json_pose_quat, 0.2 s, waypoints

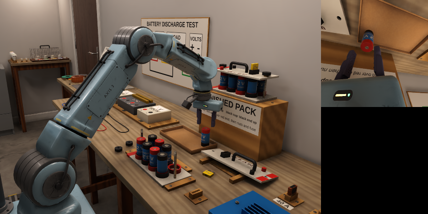R 640 121 103, 0 0 -100, -47 88 0, 44. Camera -21 -648 467, 51 81 -29, 85 -53 0
{"arm": {"position": [0.640, 0.121, 0.103], "rotation": [0.002, 0.240, -0.971, 0.001], "gripper": 0.044}}

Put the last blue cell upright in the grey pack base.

{"arm": {"position": [0.646, 0.122, 0.099], "rotation": [0.002, 0.255, -0.967, 0.001], "gripper": 0.046}}
